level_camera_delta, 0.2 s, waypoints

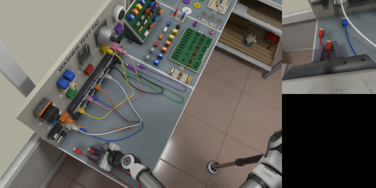R -123 1079 165, -76 58 29, 36 0 93, 30. Camera 1095, 8 92 39, 100 -9 0

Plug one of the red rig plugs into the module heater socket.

R500499500500500500470
